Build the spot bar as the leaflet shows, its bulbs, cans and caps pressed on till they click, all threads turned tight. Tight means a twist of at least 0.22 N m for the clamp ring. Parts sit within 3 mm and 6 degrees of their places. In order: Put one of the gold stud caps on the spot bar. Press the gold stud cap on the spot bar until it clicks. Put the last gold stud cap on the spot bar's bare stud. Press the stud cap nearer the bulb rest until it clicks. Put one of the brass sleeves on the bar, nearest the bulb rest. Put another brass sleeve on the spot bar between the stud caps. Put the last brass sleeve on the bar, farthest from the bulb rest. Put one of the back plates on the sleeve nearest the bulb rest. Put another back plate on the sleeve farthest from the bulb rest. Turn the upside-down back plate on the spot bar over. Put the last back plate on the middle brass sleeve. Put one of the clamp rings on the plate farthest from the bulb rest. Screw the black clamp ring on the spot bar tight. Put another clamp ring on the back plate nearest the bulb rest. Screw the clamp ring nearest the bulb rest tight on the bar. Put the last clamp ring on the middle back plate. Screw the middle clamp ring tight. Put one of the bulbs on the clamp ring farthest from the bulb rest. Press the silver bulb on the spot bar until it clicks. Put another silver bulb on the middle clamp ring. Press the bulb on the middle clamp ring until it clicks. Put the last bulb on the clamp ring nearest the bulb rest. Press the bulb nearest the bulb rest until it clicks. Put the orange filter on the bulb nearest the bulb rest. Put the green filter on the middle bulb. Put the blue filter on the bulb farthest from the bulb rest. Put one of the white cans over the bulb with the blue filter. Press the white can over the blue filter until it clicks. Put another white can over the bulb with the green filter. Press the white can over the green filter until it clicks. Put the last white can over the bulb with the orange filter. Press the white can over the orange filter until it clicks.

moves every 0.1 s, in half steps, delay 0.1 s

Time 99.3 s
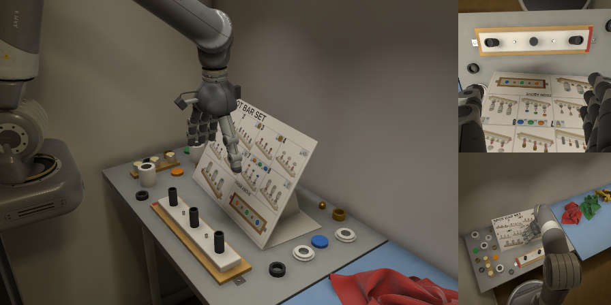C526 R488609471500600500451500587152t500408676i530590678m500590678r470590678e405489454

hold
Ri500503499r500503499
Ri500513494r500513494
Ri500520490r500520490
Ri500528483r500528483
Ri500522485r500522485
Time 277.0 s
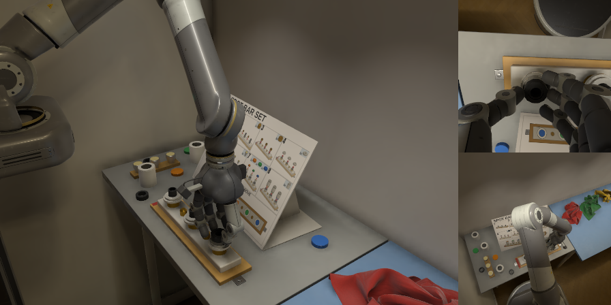C526 R490643435497600501445497584035t500471676i530520677m500529679r470520676e452500487

R496500499500444500500t500493500i500510501m500505500r500509501
R498504501500420500500t500493500i500509501m500502500r500509502
R500506500500400500500i500508501
R502504499500392500500t500499500r500504501
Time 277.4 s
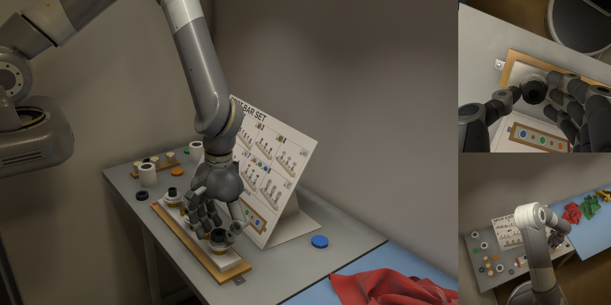C526 R489643435497600500416497555046t500465676i530529678m500534679r470528677e452497483

R500500500500390500500t500501500m500499499r500502500
R500500500500388500500e496472445
R500500500500390500500r500501500
R500498500500392500500
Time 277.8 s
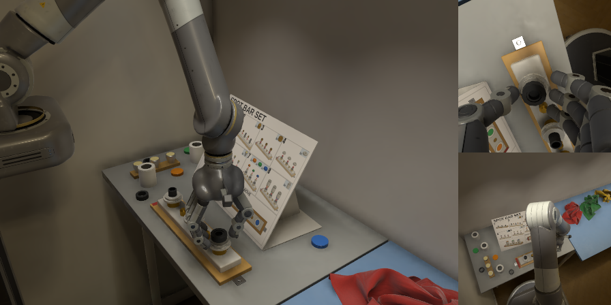C526 R489644435498600498404497473046t500464676i530533678m500533678r470532678e452491472

R501498502500392500500
R498500501500392500500
R498500499501390502500
R500500500501390502500
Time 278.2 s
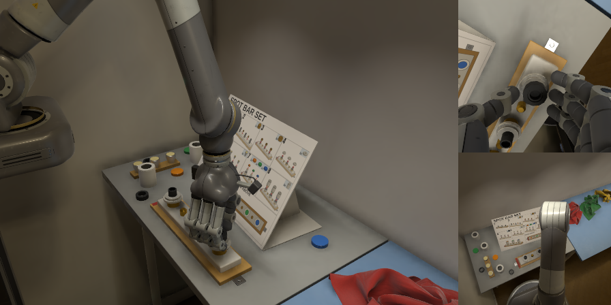C526 R489644435500600496457497410045t500464676i530533678m500533678r470532678e451487461

R501500502500390500500
R498500501502392499500
R499500498502392501500
R501500498501392502500
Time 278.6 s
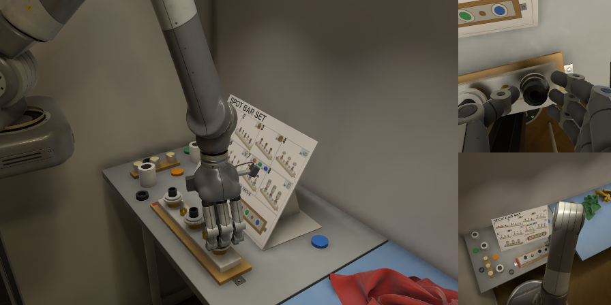C526 R489644435502600498540497408045t500464676i530533678m500533678r470532678e450484450

R500500500500390500500e493498442
R500498500500390500500
R499498498501392502500
R500500500501392502500
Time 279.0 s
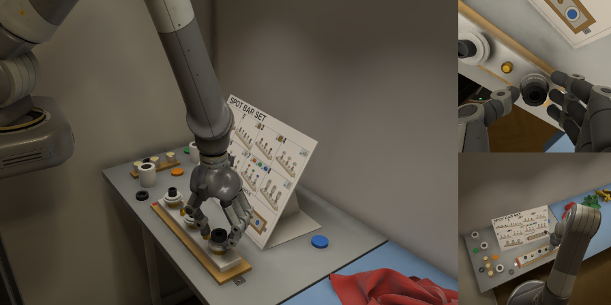C526 R489644435503600499595497470045t500464676i530533678m500533678r470533678e448484438

R500502500501392502500
R499500498501392502500
R499500498500390500500
R500500500498390501500
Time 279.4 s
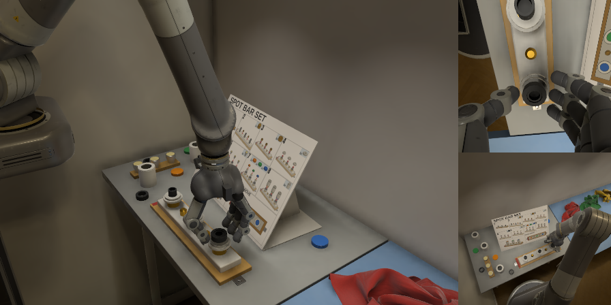C526 R489644435501600501586498552045t500464676i530533678m500533678r470533678e447485427

R501500502498390501500
R501500502500392500500
R499500498500392500500
R499500498498392501500
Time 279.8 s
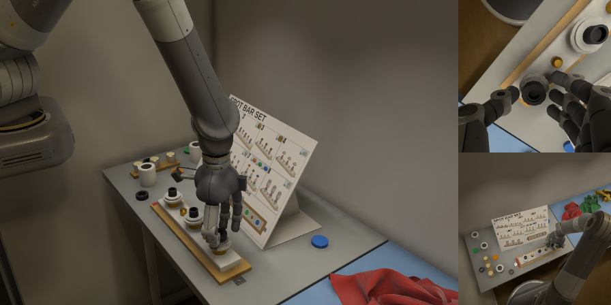C526 R489644435500600501517499599045t500464676i530533678m500533678r470533678e446487419

R498500501498392501500
R499500502500392500500
R500500500500394500500t500502500i500498500m500499500r500498500
R502502499500410500500t500506500i500495500m500495500r500495500
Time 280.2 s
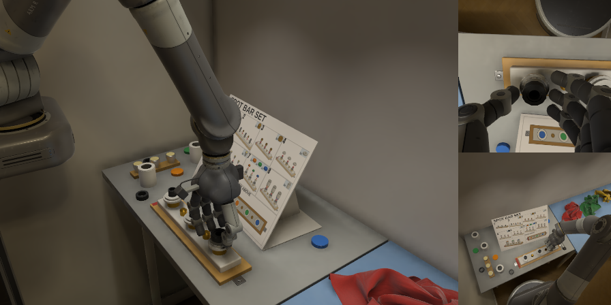C526 R489644435500600500438500578045t500464676i530533678m500533678r470533678e445489411

R504500501502432499500i500495500
R504500499502460499500t500506500i500495500m500496500r500495500
Rt500506500i500495500m500499500r500495500
Rt500503499i500499500m500498500r500499500
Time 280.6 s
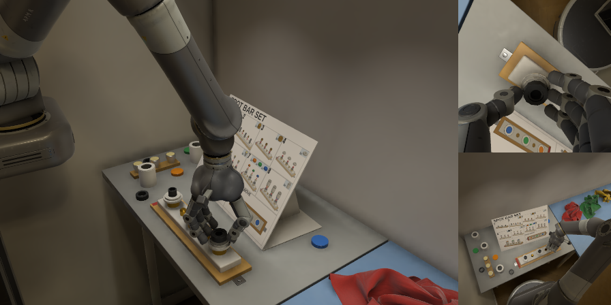C526 R489644435500600500406500535037t500470676i530528678m500530678r470528678e444492406

Rt500510496i500496498m500494498r500496498
Rt500518493i500492497m500489497r500492497
R500500500500520500500t500522491i500490496m500486496r500490496
R498498501500550500500t500520492i500492498
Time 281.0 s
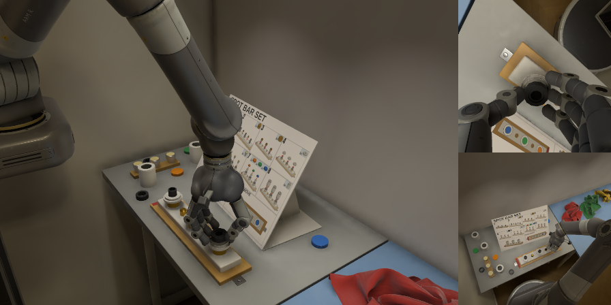C526 R489644434500600500406500535031t500475675i530523677m500529678r470523677e444492406

R496498501498576501500t500520492i500493499m500483496r500493499
R494498502498596501500t500519493i500496500m500482496r500496500e506486527
R494498502500608500500t500518493
R494498502499612498500t500516494i500501500m500484496r500501500
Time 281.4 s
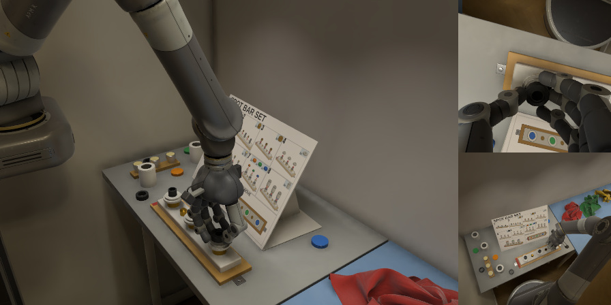C526 R489644434499600500437500578030t500476674i530514675m500530678r470514674e445490410

R495498504499612498500t500512496i500503501m500487497r500503501
R497500505500612500500t500508498i500505502m500489498r500505502
R497500505500612500500t500506498i500505502m500490498r500505502
R497500505498614501500t500505498i500504501m500491498r500505501
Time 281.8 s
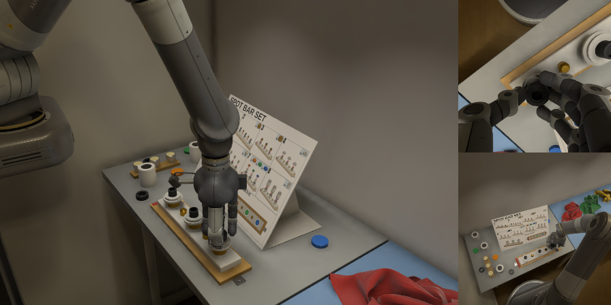C526 R489644434500600500518500598031t500476675i530516675m500530678r470516675e446487418

R499500504498614501500t500504499i500504501m500492498r500504501
R499500504500614500500m500491498
R499500502500612500500t500508498i500501500m500491498r500500501
R499500502500612500500t500511496i500498499m500489497r500498499
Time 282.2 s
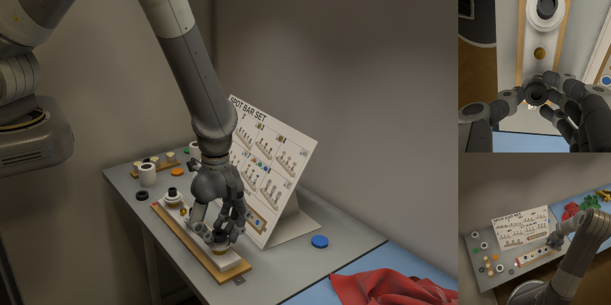C526 R488644434500600500587500550032t500474676i530520677m500529678r470520677e448485428

R501500504500612500500r500497499
R501500502500612500500
R502500501500610500500t500510497r500499500
R502500501500610500500i500499500
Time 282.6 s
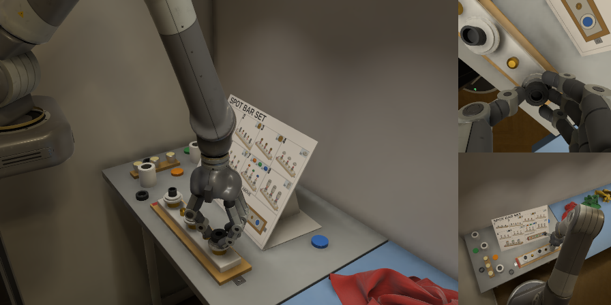C526 R488644435500600500594500466031t500475675i530519676m500529678r470518676e449484437

R502500501500610500500
R502500501498610501500
R502500501498612501500
R502500499500612500500t500509497i500501500e502506537
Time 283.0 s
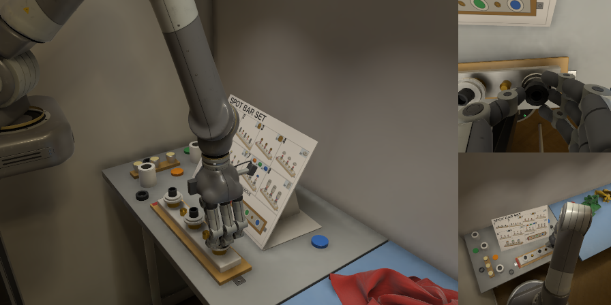C526 R488644435500600500536500407031t500475675i530518676m500529678r470518676e450485447

R502500499500610500500t500508498i500501501r500501501
R501500498500610500500t500507498m500489498
R501500498500610500500t500507498
R499500498500610500500t500506498i500501500m500491498
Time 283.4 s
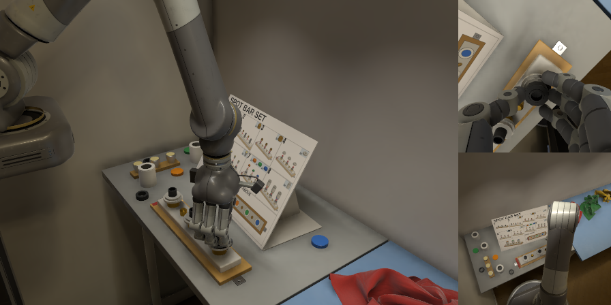C526 R489645435500600500452500412031t500475676i530519677m500529678r470519677e451487457

R499500498500612500500t500505499r500501500
R499500498498612501500t500504499i500502500m500492498r500502500e502518551
R499502498498610501500t500504499m500493498
R499502498500610500500t500504499
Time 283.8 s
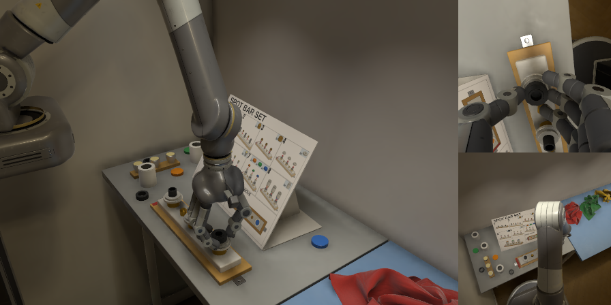C526 R489645435500600500402500480032t500474676i530520677m500529679r470520677e452490468

R499500498500612500500m500492498
R498500499500610500500t500506498i500499500r500499500
R498502499500596500500t500503499m500496499
R498502501500572500500t500499500i500501500m500501500r500501500
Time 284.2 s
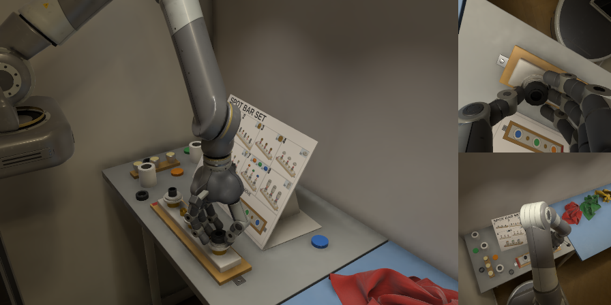C526 R489645434500600500421500561032t500474676i530521677m500529679r470521677e452496480

R499500502500538500500t500498500i500502500m500502500r500502500e499524538
R497500503500502500500t500497500i500504500m500503500r500504500
R497502503498472501500t500496500i500505500m500504500r500505500
R498500501500450500500t500493500i500509501m500506500r500509501
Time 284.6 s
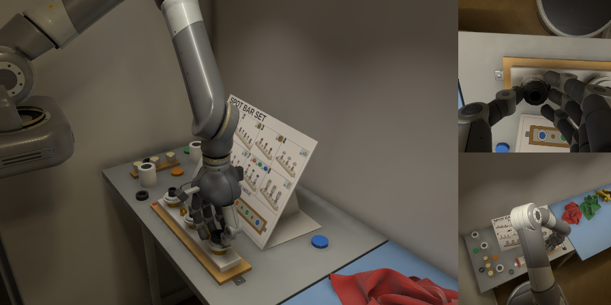C526 R489645435500600500444500583036t500471676i530522677m500531679r470522677e452500487

R500500500500428500500t500493500i500508501m500502500r500508501
R500500500500408500500i500506501m500500499r500506501
R500500500500398500500t500498499
R500498500500396500500i500502500m500498500r500502500
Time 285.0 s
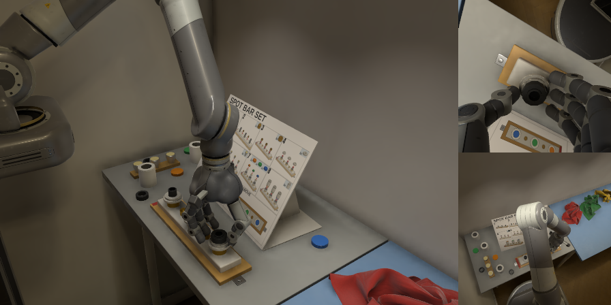C526 R489645435500600500409500542047t500464676i530531678m500535678r470531678e452496481

R500498500500394500500t500501500m500499500
R500500500500394500500
R500500500500396500500
R500500500500396500500
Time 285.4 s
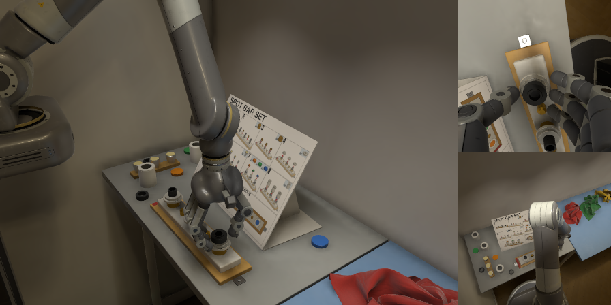C526 R489645435500600500407500463046t500464676i530533678m500533678r470533678e452491470

R500498500500396500500e496484445
R500500500500396500500
R499500498500396500500
R498500501501396502500
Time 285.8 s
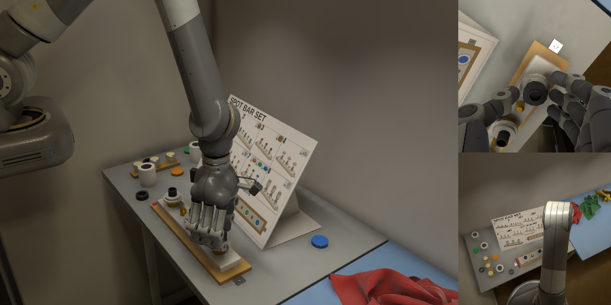C526 R489645435500600500463500407045t500465676i530533678m500533678r470533678e451487458

R500498500501396502500
R500498500500396500500
R500500500502396499500
R500500500500396500500
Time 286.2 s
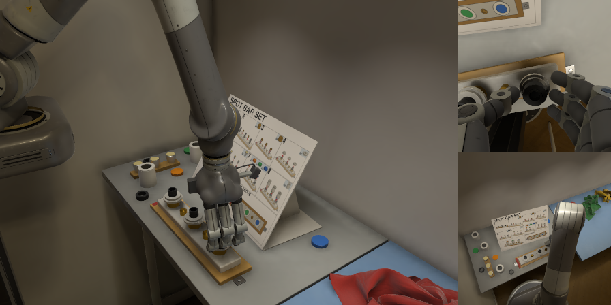C526 R489645435500600499543499409045t500465676i530533678m500533678r470533678e451485449

R500500500500396500500
R500500500501396502500
R499500498501396502500
R499500498500396500500
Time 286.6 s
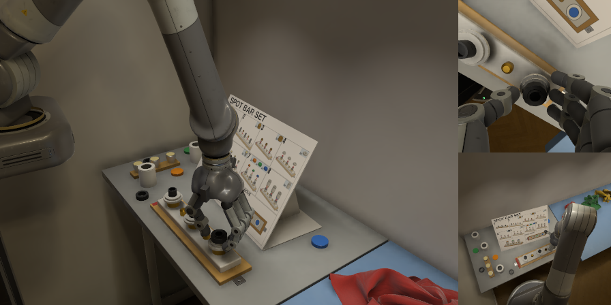C526 R489645435500600500595500469045t500465676i530533678m500533678r470533678e450485441

R500500500500398500500
R501500502500396500500
R500500500500396500500
R498500499500396500500
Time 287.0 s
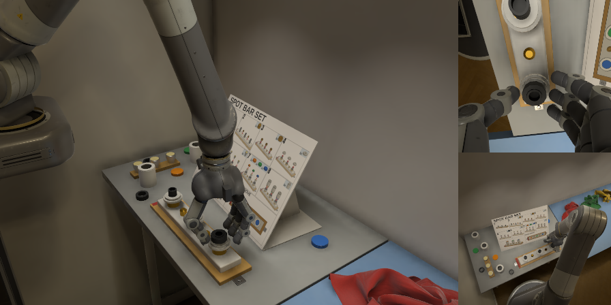C526 R489645435500600500588500548045t500465676i530533678m500533678r470533678e449485433

R498500501501396502500
R500500500501396502500
R502500499500396500500
R500500500500396500500t500501500m500499500r500499500
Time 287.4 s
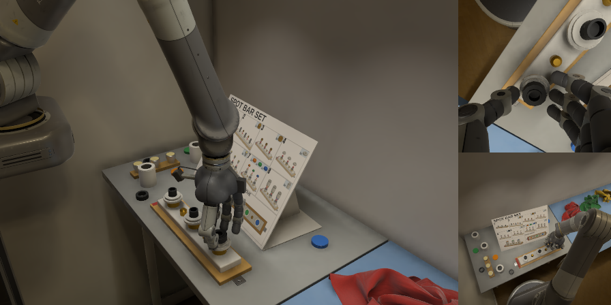C526 R489645435500600500526500597045t500465676i530533678m500533678r470533678e448486424

R500500500500410500500t500505500i500495500m500495500r500495500e494510458
R501500498502432499500
R501500496500460500500t500505500m500495500r500495500
R501500498500484500500t500505500i500495500m500495500r500495500
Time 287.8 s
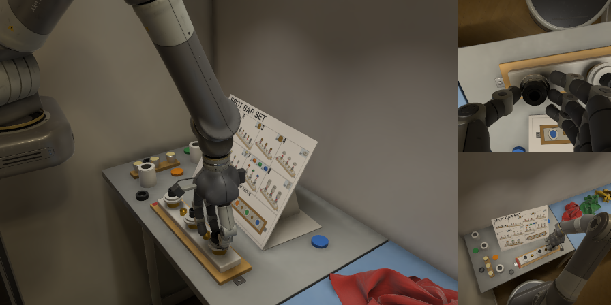C526 R489645435500600500459500591039t500468676i530530678m500530678r470529678e446488415

Rt500505500i500495500m500499500r500495500
Rt500503499i500499500m500498499r500499500
Rt500510497i500497499m500494498r500496499
R500500500500520500500t500518493i500493497m500488496r500492497
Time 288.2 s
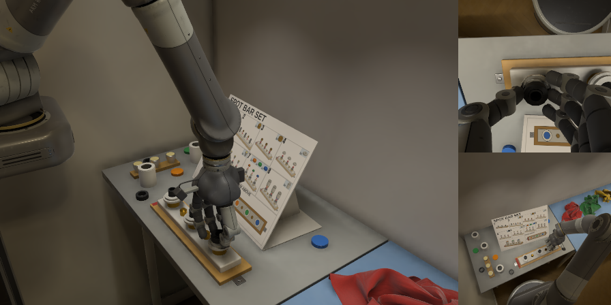C526 R489645434500600500452500588035t500472676i530525678m500530679r470525678e446489415

R498500501500548500500t500522491i500490496m500485495r500490496
R498500501500574500500
R497498503500598500500t500520492i500494499m500481495r500494498
R497498505500610500500t500518493i500497500r500497500
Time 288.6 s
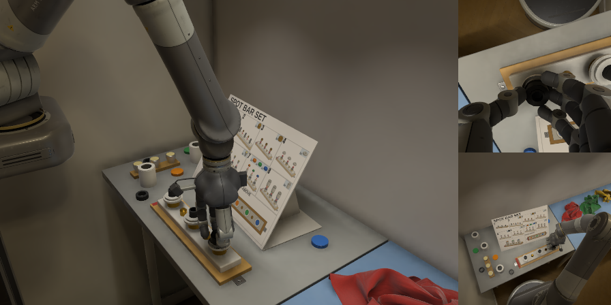C526 R489645434500600500484500599031t500476674i530517674m500530678r470516674e447488418

R497498505498614501500t500517494
R497498505498614501500t500516495i500501501m500482496r500501501
R500498506500612500500t500513495i500502501m500485497r500502501
R500498506500614500500t500511496i500503501m500487497r500503501
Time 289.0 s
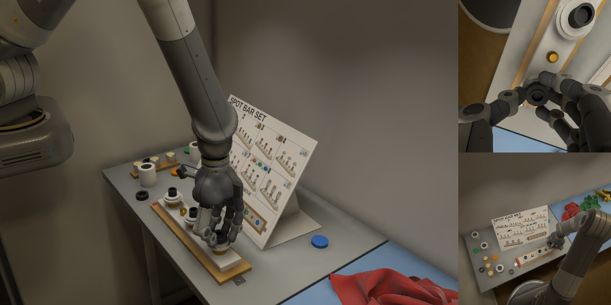C526 R488645434500600500564500577031t500476675i530514674m500530678r470513675e448486427

R501500504498614501500t500508497i500504501m500489497r500504501
R501500504498612501500t500506498i500505501m500490498r500505501
R503500503500612500500t500505498i500504501r500504501
R503500503500614500500t500507498i500502501m500488498
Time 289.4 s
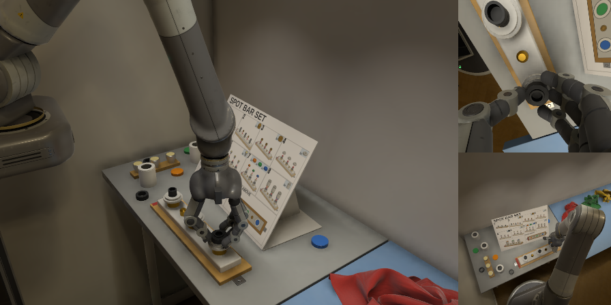C526 R488645435500600500600500501032t500475675i530518676m500530678r470517676e449485436

R503500503500614500500t500511496i500499500m500487497r500499500
R502500501500612500500t500519494i500495499m500484496r500495499
R502500501500612500500t500522491i500493498m500482495r500493498
R502500501500612500500t500523491i500493498m500481495r500493498
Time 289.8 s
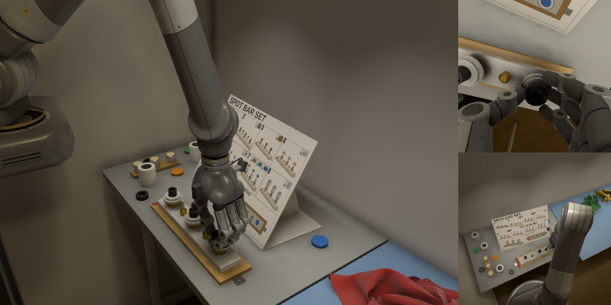C526 R488645435500600500564500423031t500475675i530519676m500529678r470518676e451485445

R502500499500610500500m500479494
R503500497500610500500i500497499m500478494r500497499
R503500497500612500500
R501500496500612500500e503512547
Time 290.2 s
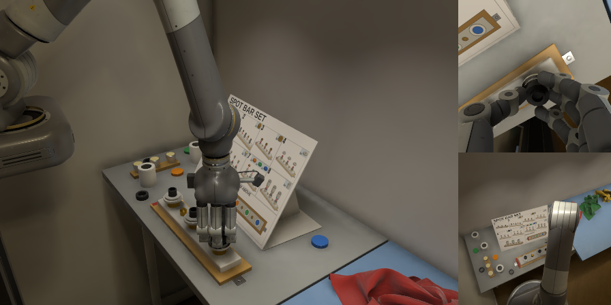C526 R489645436500600500483500401030t500477675i530512674m500530679r470511674e452487456

R501500496501612502500
R499500496501612502500
R497500497500612500500
R497500497499596498500i500499500m500476493r500499500e500516537
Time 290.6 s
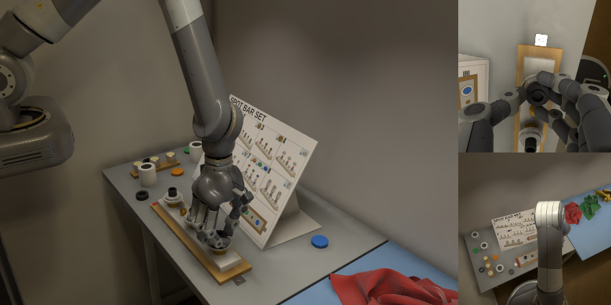C526 R490645435499600500414499449030t500477675i530511674m500531679r470511674e453491468

R495500497500574500500
R495500497500560500500
R496500499500554500500
R494500500500556500500
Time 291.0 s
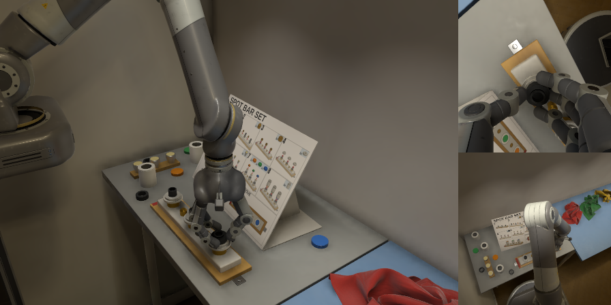C526 R490645435500600500400500509031t500477675i530511674m500531679r470510674e453495477

R494500500500558500500
R494500500499558498500
R494500502499558498500
R494500502500558500500
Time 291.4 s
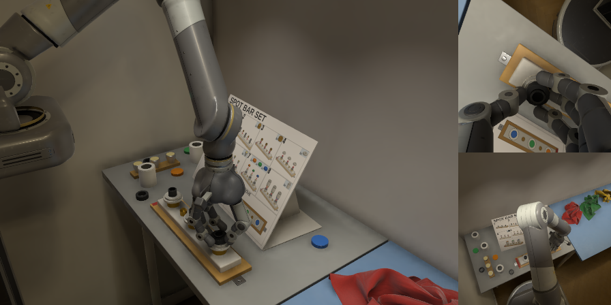C526 R490645434500600500413500549031t500477675i530511674m500531679r470510674e453498483

R494500502500558500500
R494500502500544500500
hold
hold
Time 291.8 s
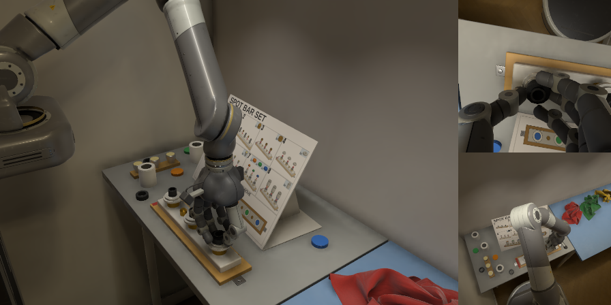C526 R490645434500600500438500578031t500477675i530510674m500531679r470510674e453502488

R498498501500500500500
hold
Rm500475492
hold
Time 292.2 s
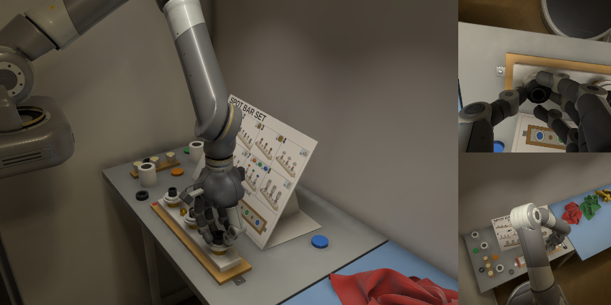C526 R490645434500600500439500579031t500477675i530510674m500531679r470510674e453502488

hold
R500500500500500500500
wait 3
Rt500513495i500499500m500483495
Rt500503499i500499500m500496499
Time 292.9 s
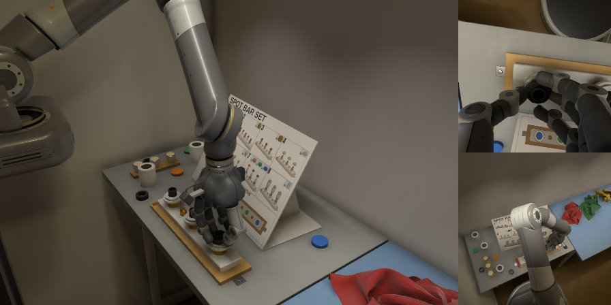C526 R490645434500600500438500579033t500477675i530510674m500532680r470510674e453502488

Rt500499500i500501500m500501500r500501500
Rt500498500i500503500m500502500r500503500
Rt500497500i500504500m500503500r500504500
Rt500495500i500509501m500504500r500509501
Rt500485500i500524503m500510499r500520503
Rt500487500i500528503m500506498r500520503
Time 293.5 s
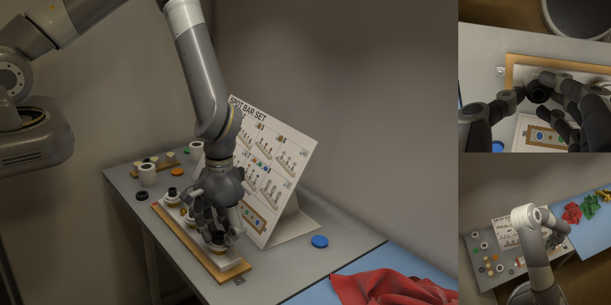C526 R490645434500600500438500579041t500472675i530516674m500536680r470516674e453502488

Rt500491500i500520503m500501499r500516503
Ri500506501m500496499
Ri500499501m500496500r500504501
hold
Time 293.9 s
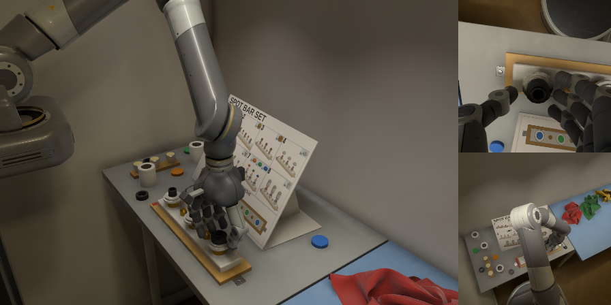C526 R490645434500600500439500579054t500462676i530538678m500539678r470534678e453502488

Rr500502500
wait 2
R494488500500502500500
R490474501
R494452500500502500500
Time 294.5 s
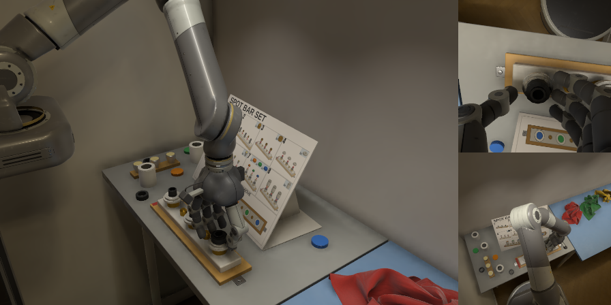C526 R490645434500600500439500579052t500461676i530537678m500537678r470537678e452501488

R497438503500500500500
R492442515501486502500
R484454532499468502500
R473474558498446501500t500504500i500498500m500498500r500498500
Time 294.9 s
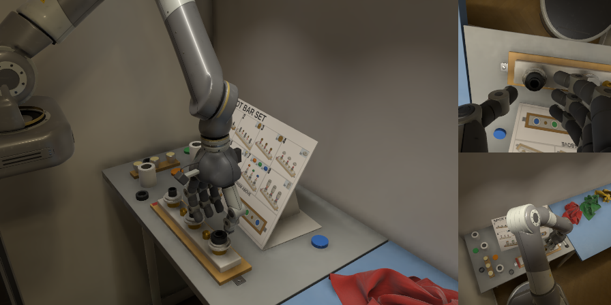C526 R488633436500600500436500577052t500461676i530537678m500537678r470537678e445493489

R462492584500424500500t500500501i500499500m500499500r500500501
R450498602500408500500t500506499i500497499m500497499r500497499
R444500610500402500500t500499500i500499500m500499500r500499500e436452496
R439500612501400502500i500500501e441458492
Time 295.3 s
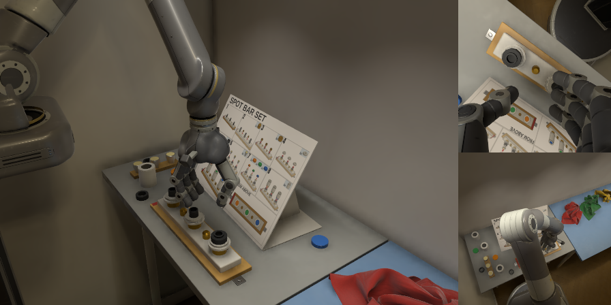C526 R481629453501600500405501532049t500463676i530535678m500536678r470536678e432483491

R437500606501398502500i500501500m500501500
R437500598501398502500
R433500590501400502500
R430504581502400499500
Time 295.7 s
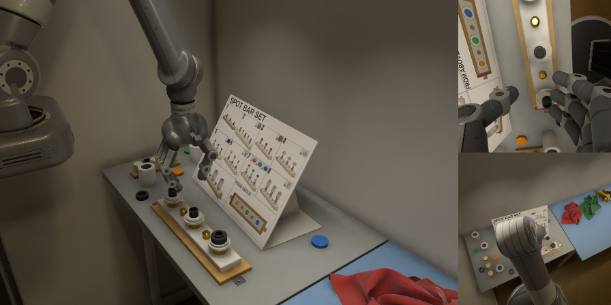C526 R467629477500600499411500455050t500463676i530535678m500535678r470535678e419474490

R429510573502400499500
R429524564501400502500
R426542559501400502500
R423558551501400502500
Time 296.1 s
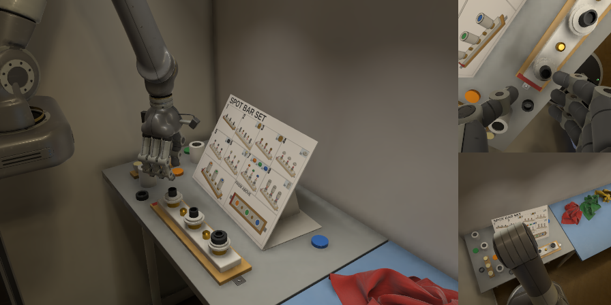C526 R451632493500600499469500405050t500462676i530535678m500536678r470535678e413472490

R425566545501402502500
R431564537502408501500
R442554529502420501500
R462538519502444501500
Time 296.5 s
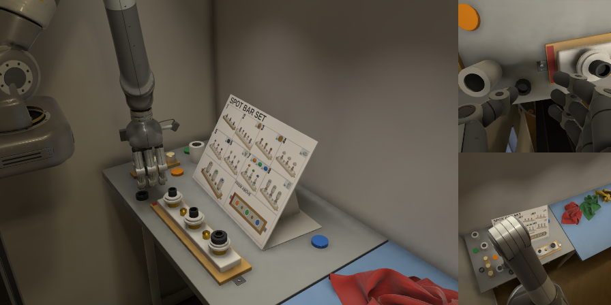C526 R435646504500600499544499410050t500462676i530535678m500536678r470535678e422479496

R478522511502468499500
R490510503500486500500
hold
hold
